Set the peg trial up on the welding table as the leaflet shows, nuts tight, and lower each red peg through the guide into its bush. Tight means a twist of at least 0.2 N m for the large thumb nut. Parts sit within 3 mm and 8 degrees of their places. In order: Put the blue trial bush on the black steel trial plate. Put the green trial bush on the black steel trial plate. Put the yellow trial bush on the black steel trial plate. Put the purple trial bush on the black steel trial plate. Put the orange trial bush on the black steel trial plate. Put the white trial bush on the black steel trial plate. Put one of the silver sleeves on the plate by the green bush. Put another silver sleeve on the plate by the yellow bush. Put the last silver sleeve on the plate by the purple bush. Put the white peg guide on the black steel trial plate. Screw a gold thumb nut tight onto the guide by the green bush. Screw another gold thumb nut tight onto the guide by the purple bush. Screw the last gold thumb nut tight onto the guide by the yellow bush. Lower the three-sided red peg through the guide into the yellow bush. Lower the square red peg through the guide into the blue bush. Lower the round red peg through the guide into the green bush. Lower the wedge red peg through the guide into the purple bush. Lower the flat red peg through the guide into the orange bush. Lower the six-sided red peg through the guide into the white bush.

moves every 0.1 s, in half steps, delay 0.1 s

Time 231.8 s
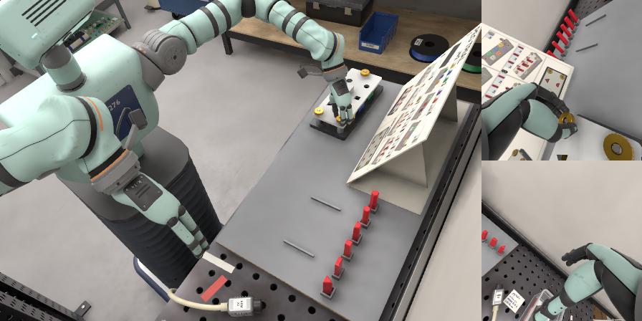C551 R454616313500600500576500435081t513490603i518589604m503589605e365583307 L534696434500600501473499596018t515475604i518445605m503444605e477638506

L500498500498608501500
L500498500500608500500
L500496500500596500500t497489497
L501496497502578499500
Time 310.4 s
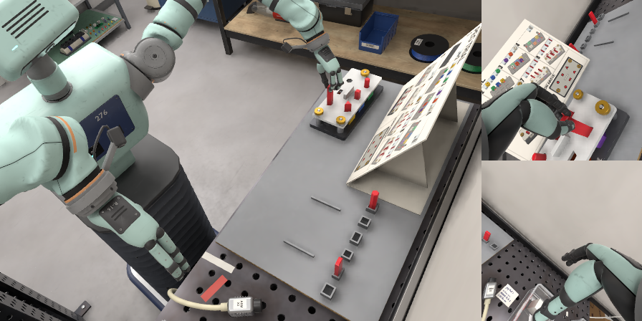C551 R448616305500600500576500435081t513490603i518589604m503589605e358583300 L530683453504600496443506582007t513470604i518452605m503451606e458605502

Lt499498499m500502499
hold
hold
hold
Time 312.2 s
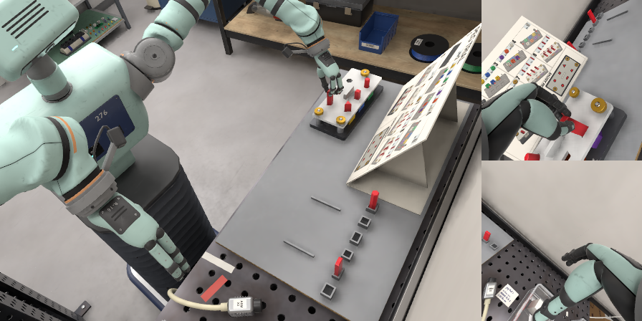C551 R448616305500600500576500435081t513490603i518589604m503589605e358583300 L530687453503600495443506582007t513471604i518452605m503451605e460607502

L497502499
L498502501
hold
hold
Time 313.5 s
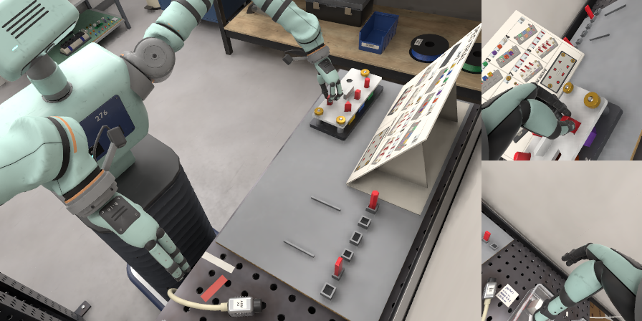C551 R448616305500600500576500435081t513490603i518589604m503589605e358583300 L530693453503600495443506582007t513471604i518452605m503451605e462610501

L498500501
hold
hold
Lt500499500i500501500m500501500
Lt500501500i500501500m500500501
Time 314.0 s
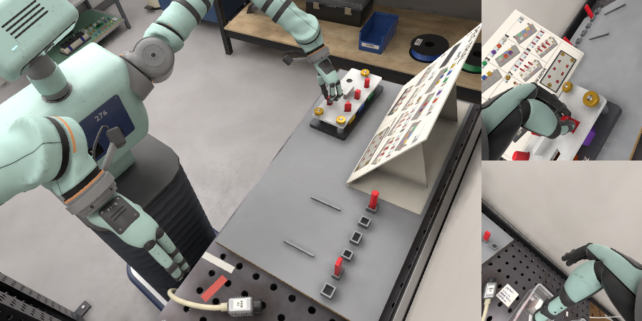C551 R448616305500600500576500435081t513490603i518589604m503589605e358583300 L530694453503600495443506582006t513471605i518452605m503451605e462610501

Li500499500m500499500
Lt500502500i500498500m500498500
Lt500502500i500497500m500497499
Lt500503500i500496500m500497500
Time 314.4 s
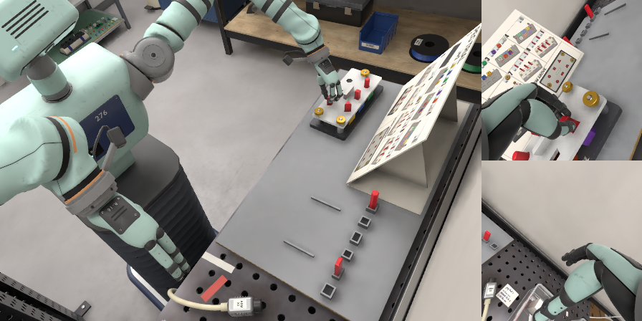C551 R448616305500600500576500435081t513490603i518589604m503589605e358583300 L530694453503600495443506582009t513472605i518452605m503450605e462610501

Lt500504500i500494500m500496500
Lm500496500
hold
Li500498500
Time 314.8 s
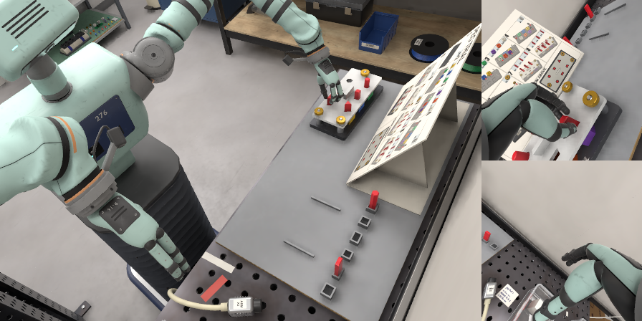C551 R448616305500600500576500435081t513490603i518589604m503589605e358583300 L530694453503600495443506582017t513476605i518446605m503446605e462610501

hold
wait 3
L497488499
L497476499
L495464491
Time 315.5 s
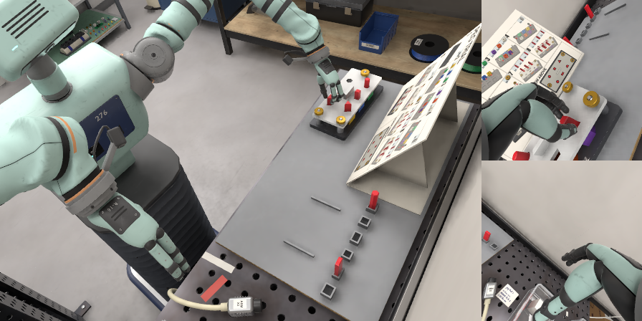C551 R448616305500600500576500435081t513490603i518589604m503589605e358583300 L530693453503600495443506582020t513476605i518444605m503444605e462610501

L493452477
L490456454500496500500
L489474425501494502500
L488488405501492502500
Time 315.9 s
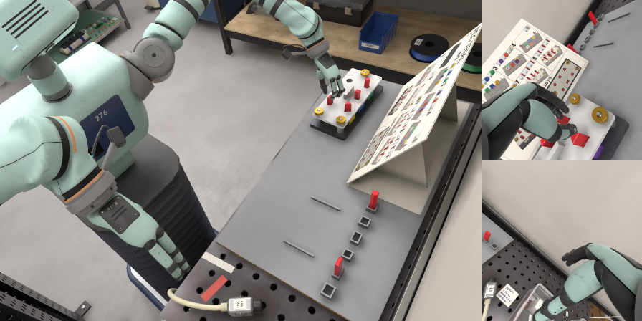C551 R448616305500600500576500435081t513490603i518589604m503589605e358583300 L529685448503600495442506581020t513476605i518444605m503444605e460607501

L487494395501492502500
L486496393500492500500
L484496394500490500500
L484494394500490500500e553544458
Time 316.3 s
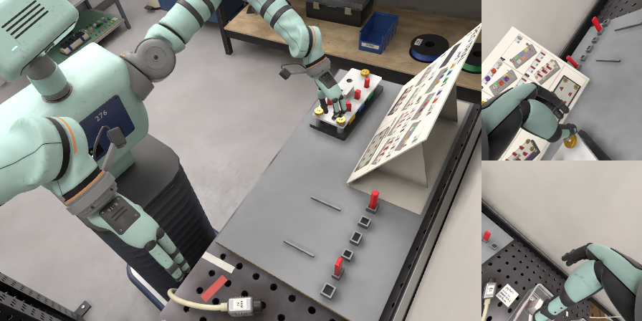C551 R448616305500600500576500435081t513490603i518589604m503589605e358583300 L526684425502600497437504578020t513476605i518444605m503444605e467613497

L486496393500490500500
L485496391500490500500t500503500i500498500m500498500
L486496393500490500500
L486496393500492500500
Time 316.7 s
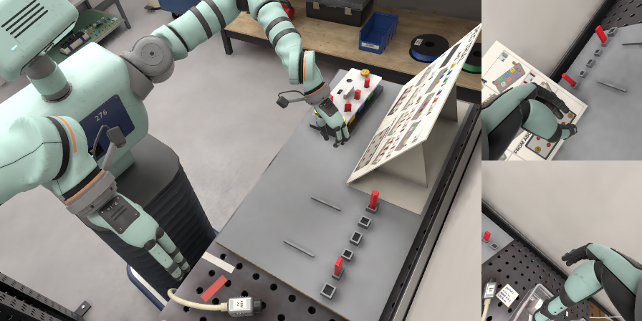C551 R448616305500600500576500435081t513490603i518589604m503589605e358583300 L523684401501600497432503573020t513477605i518444605m503444605e479623486

L484498394500492500500
L484498394502492499500
L484496394502492499500
L483496392500490500500
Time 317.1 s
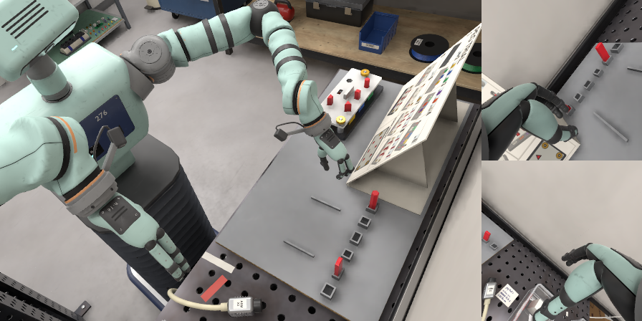C551 R448616305500600500576500435081t513490603i518589604m503589605e358583300 L521684377501600499427502569024t513479605i518442605m503442605e489632467

L483498392500490500500
L484498394500492500500
L485498395500492500500
L484498398500492500500e486504388
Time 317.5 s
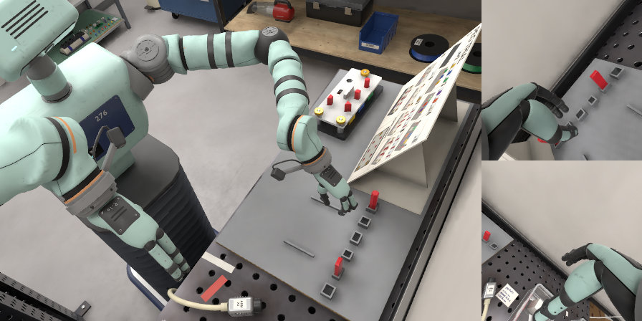C551 R448616305500600500576500435081t513490603i518589604m503589605e358583300 L518684353500600499423501563025t513479605i518442605m503442605e491637443

L486498402500492500500
L488498419499492498500
L491498446
L494498471500498500500
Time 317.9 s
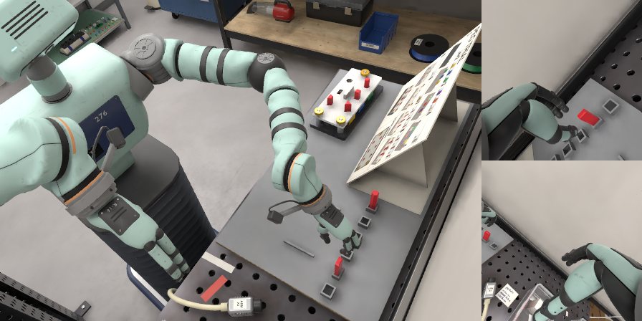C551 R447616305500600500576500435081t513490603i518589604m503589605e358583300 L515684331500600500419500558025t513479605i518442605m503442605e487637420

L498498492
hold
hold
L499498503
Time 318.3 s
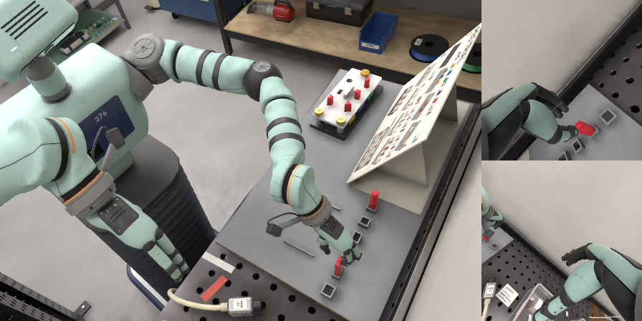C551 R447616305500600500576500435081t513490603i518589604m503589605e358583300 L515684327500600500418499557025t513479605i518442605m503442605e485638415

hold
hold
L499498503
hold
hold
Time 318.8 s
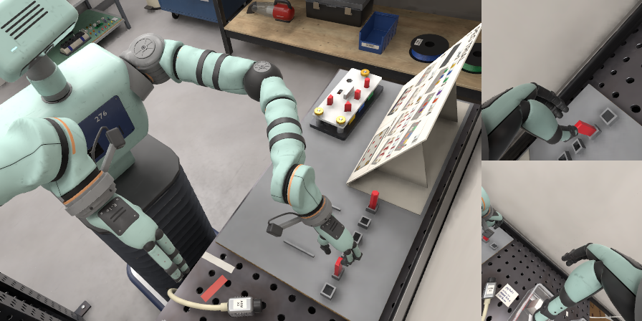C551 R447616305500600500576500435081t513490603i518589604m503589605e358583300 L515684327500600500418500558025t513479605i518442605m503442605e485638415

hold
L499504503
L502512504
L504520503
L504528503499498498500
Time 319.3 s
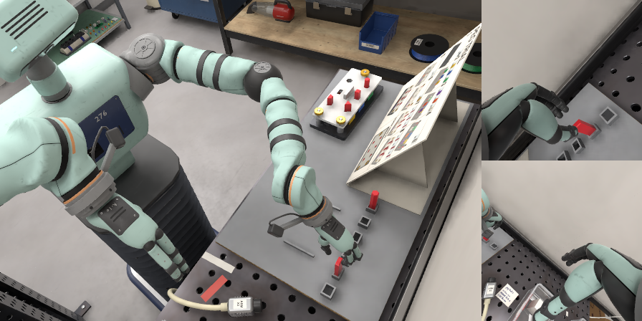C551 R447616305500600500576500435081t513490603i518589604m503589605e358583300 L515686328500600500418499558025t513479605i518442605m503442605e485639416

L502532504
L499530503t500496500i500503500m500502500
L498522501t500496499i500502499m501500500
L498512501t500495499i500503499m501501500
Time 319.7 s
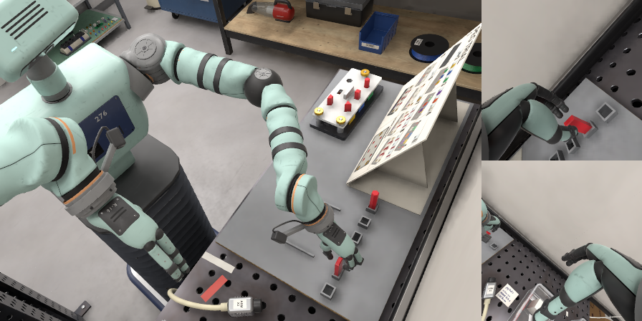C551 R447616305500600500576500435081t513490603i518589604m503589605e358583300 L516693328500600500418500557024t513479605i518443605m503443605e485642415

L499504503t499500500i500501500m500501500
Lt500498500i500501500
hold
Lt500499500i500501500m500502500
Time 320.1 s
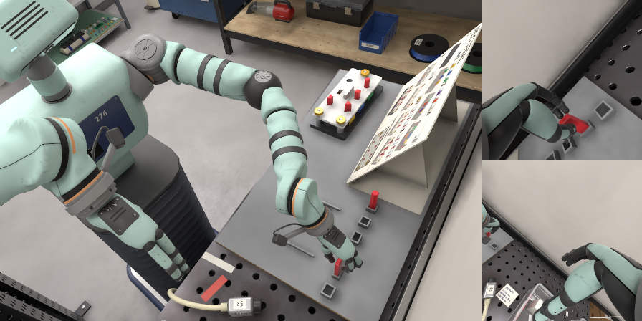C551 R447616305500600500576500435081t513490603i518589604m503589605e358583300 L516695328500600500418500557017t513475604i518446605m503444605e484644415

Lt500497500i500503500m500505500
Lt500497500
Lt500496500i500503500m500505500
Lt500496500i500503500m500505500
Li500503500m500505500
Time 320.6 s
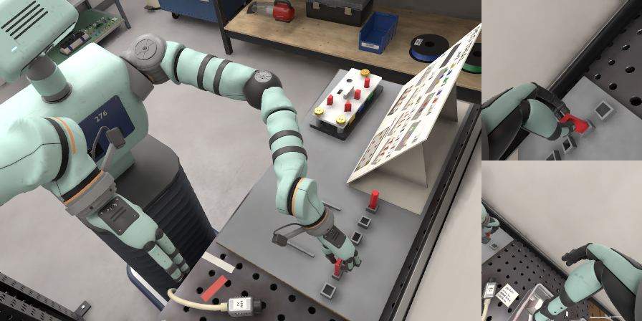C551 R447616305500600500576500435081t513490603i518589604m503589605e358583300 L517695328500600500418500557011t513472604i518448605m503449605e484644415

Lt500496500i500504500m500505500
Lt500501500i500504500m501500500
Lt500498499i500499500m500501499
L496498502t500496499i500500499
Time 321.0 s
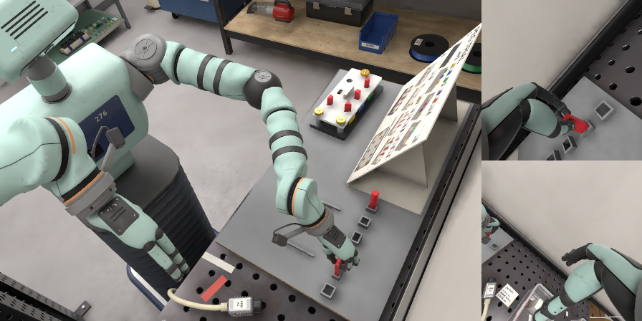C551 R447616305500600500576500435081t513490603i518589604m503589605e358583300 L516695328500600500418500557006t513471605i518451605m503452606e484644415

Lt500494498m500502499
L498494501t500496499i500501500
L499490503i500502500
L497482504
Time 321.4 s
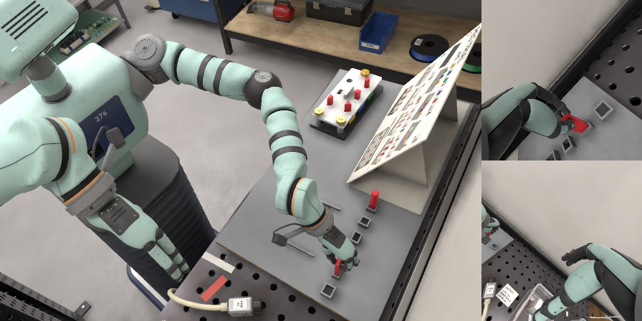C551 R447616305500600500576500435081t513490603i518589604m503589605e358583300 L516695328500600500418500557006t513470604i518450605m503452605e484644415

L496474502
L498468501
L498464501
L496466502
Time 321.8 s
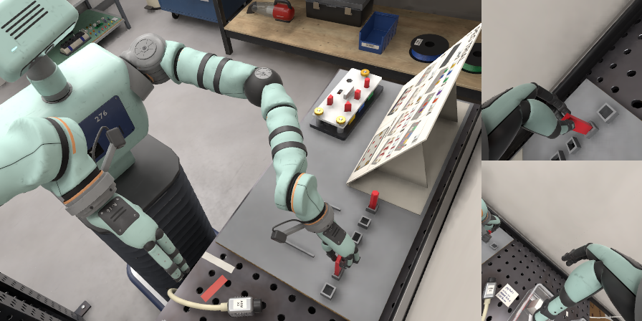C551 R447616305500600500576500435081t513490603i518589604m503589605e358583300 L516691328500600500418500557006t513470604i518451605m504452605e485641415

L496472502
L499482503
hold
hold
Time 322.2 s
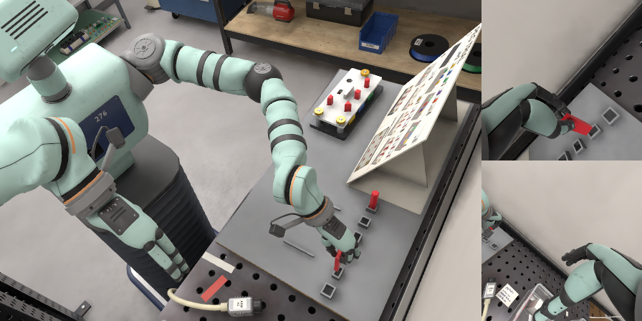C551 R447616305500600500576500435081t513490603i518589604m503589605e358583300 L516685328500600500418500557006t513470604i518451605m504452605e485639416

hold
L497486504
L499476507
L501470524
L504468547500502500500
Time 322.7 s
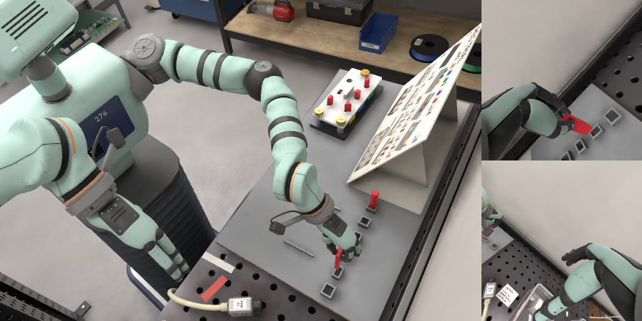C551 R447616305500600500576500435081t513490603i518589604m503589605e358583300 L517683328500600500418500557006t513470604i518451605m504452605e486638416

L509474576e524482569
L516484597e523482589
L516490606501502502500
L516490606
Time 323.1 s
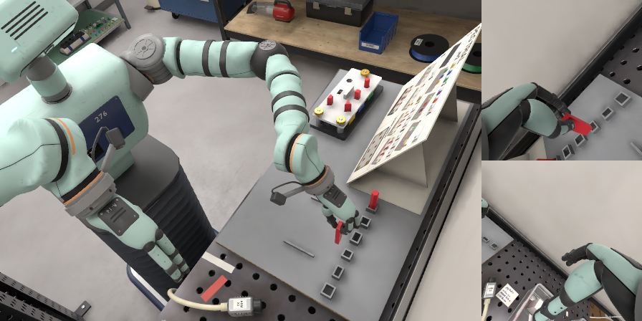C551 R447616305500600500576500435081t513490603i518589604m503589605e358583300 L519678343501600500418501557006t513470604i518451605m504452605e490634432

L516490606501502502500
L515492609
L514492607
L516492606501502502500
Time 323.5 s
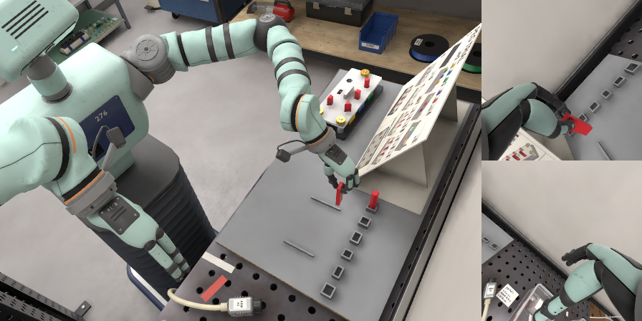C551 R448616305500600500576500435081t513490603i518589604m503589605e358583300 L523677367501600499419501559006t513470604i518451605m504452605e491631455

L517490608
L517490608
L514492607501502502500
L514492607
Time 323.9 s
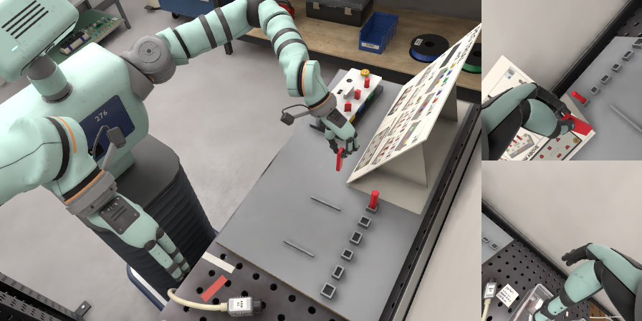C551 R448616305500600500576500435081t513490603i518589604m503589605e358583300 L527675391501600499420501559006t513470604i518451605m504452605e485626476

L516490606
L515490605502502499500
L515490605
L515490605
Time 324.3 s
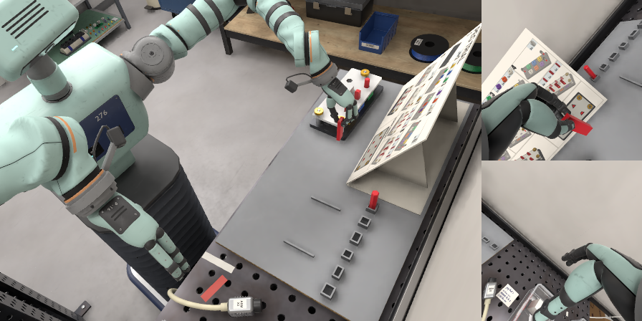C551 R448616305500600500576500435081t513490603i518589604m503589605e358583300 L531674414501600500421501561006t513470604i518451605m504452605e474617491

L515490605
L515490605500502500500
L515490605
L513492605503502501500
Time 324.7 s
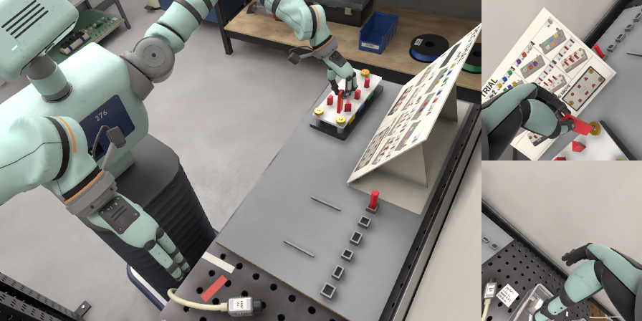C551 R448616305500600500576500435081t513490603i518589604m503589605e358583300 L535673438501600499421501561006t513470604i518451605m504452605e463608499

L512496599
L512502590500502500500
L508516565
L504530538
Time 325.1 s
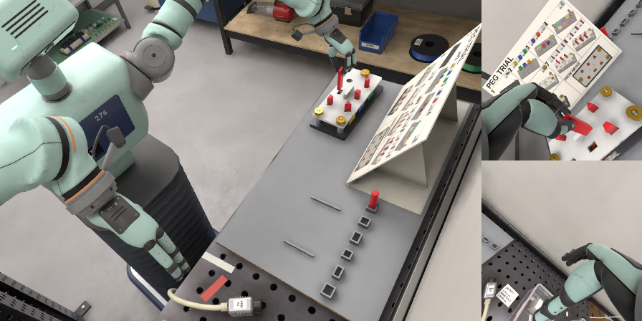C551 R448616305500600500576500435081t513490603i518589604m503589605e358583300 L538673460500600499422501562006t513470604i518451605m504452605e457604502

L500530518
L498522505
L496510500
hold
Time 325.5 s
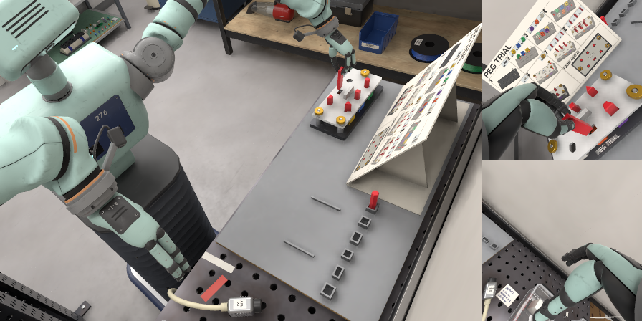C551 R448616305500600500576500435081t513490603i518589604m503589605e358583299 L539680465500600500422500563006t513470604i518451605m504452605e458606502

hold
L497496499
hold
hold
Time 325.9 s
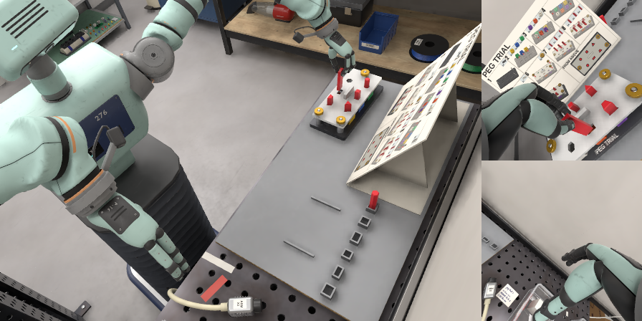C551 R448616305500600500576500435081t513490603i518589604m503589605e358583300 L539680465500600500422500562006t513470604i518451605m504452605e459606502

hold
L496496497
hold
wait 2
L496498500498514496500
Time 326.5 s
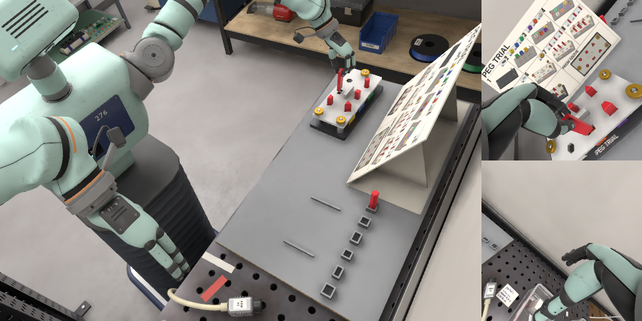C551 R448616305500600500576500435081t513490603i518589604m503589605e358583300 L539680465500600500422500562006t513470604i518451605m504452605e459606502

L496498500495524496500
L497500499496516496500
L497502499
L496502500
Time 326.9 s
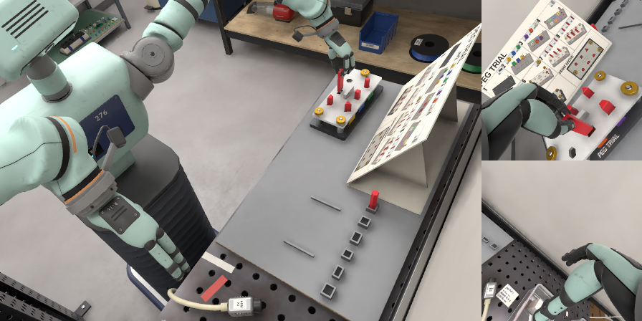C551 R448616305500600500576500435081t513490603i518589604m503589605e358583300 L539681465503600497430504571006t513470604i518451605m504452605e459607502

L496502500
L497504499
L498504501
L498504501
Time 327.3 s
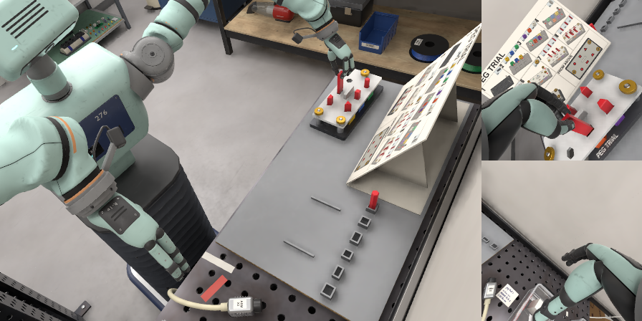C551 R448616305500600500576500435081t513490603i518589604m503589605e358583300 L539682465503600497430504571006t513470604i518451605m504452605e459608502

L497504499
L496502500
hold
hold
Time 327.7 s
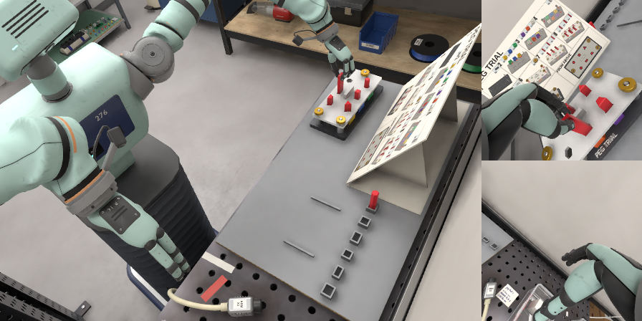C551 R448616305500600500576500435081t513490603i518589604m503589605e358583300 L539684465503600497430504571006t513470604i518451605m504452605e460608502

hold
L497502499501502502500
L498506501499502503500
L498508501
L497508499
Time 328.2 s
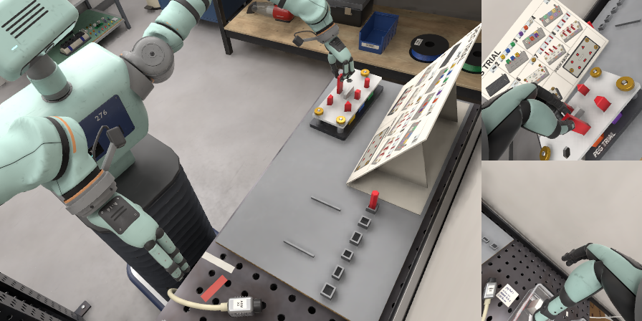C551 R448616305500600500576500435081t513490603i518589604m503589605e358583300 L539685465502600497430503572006t513470604i518451605m504452605e461609502

L497506499
L497502499
L498502501
L498502501
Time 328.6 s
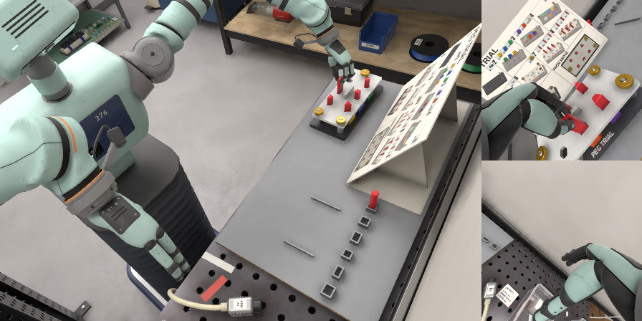C551 R448616305500600500576500435081t513490603i518589604m503589605e358583300 L539687465502600497430504572006t513470604i518451605m504452605e461610501

L497502499
L496502500
hold
hold
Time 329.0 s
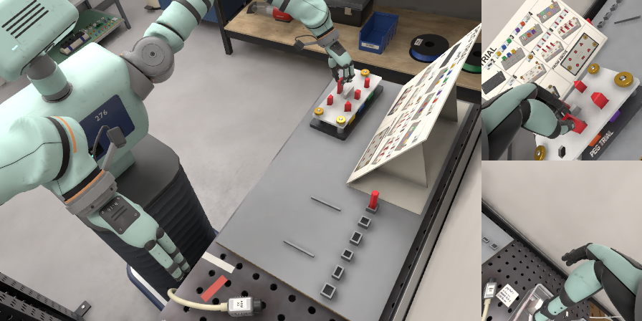C551 R448616305500600500576500435081t513490603i518589604m503589605e358583300 L539689465502600497430504571006t513470604i518451605m504452605e462610501

L497496499
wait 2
L497502499
L497508499
L497510499
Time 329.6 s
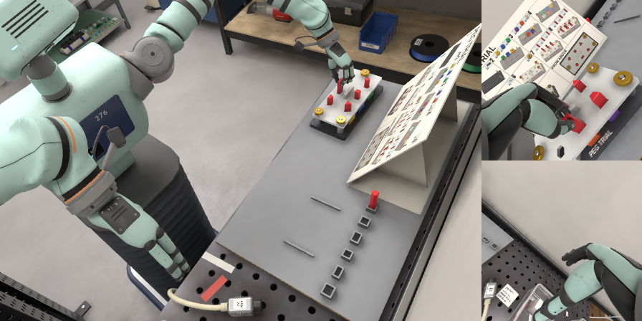C551 R448616305500600500576500435081t513490603i518589604m503589605e358583300 L539690465502600497430504571006t513470604i518451605m504452605e462610501

L497512499
L498510501
L496508502500502500500
L496504500
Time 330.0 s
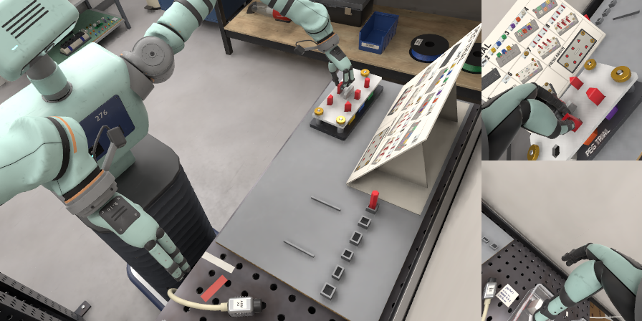C551 R448616305500600500576500435081t513490603i518589604m503589605e358583300 L539693465501600497430503572006t513470604i518451605m504452605e463612500

L497502499
hold
hold
hold
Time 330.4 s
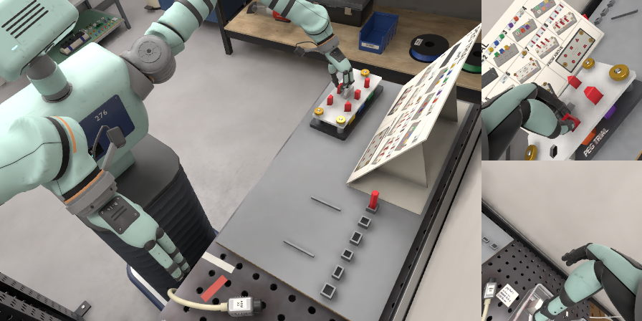C551 R448616305500600500576500435081t513490603i518589604m503589605e358583300 L539694465501600497431503572006t513470604i518451605m504452605e464612500

hold
hold
L496498502
hold
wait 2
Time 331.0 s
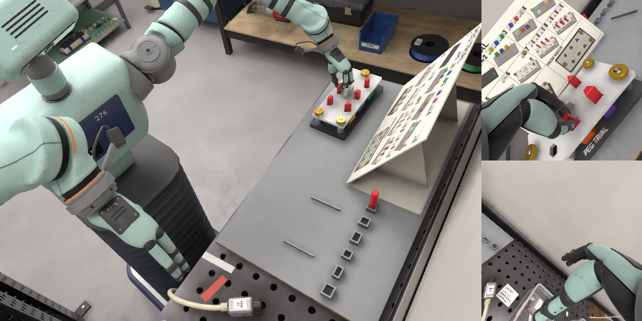C551 R448616305500600500576500435081t513490603i518589604m503589605e358583300 L539694465501600497431503572006t513470604i518451605m504452605e464613501

Lt501498500i500501500m500501500
Lt500501500i500501500m500501500
Li500499500m500499500
Lt500502500i500498500m500498500
Lt500502500i500497500m500497500
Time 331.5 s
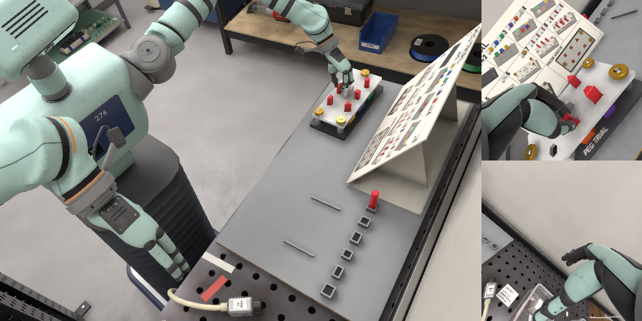C551 R448616305500600500576500435081t513490603i518589604m503589605e358583300 L539694465501600497431503572007t513471605i518450605m504452605e464613500

Lt500502500i500497500m500497500
Li500499500m500497500
hold
hold
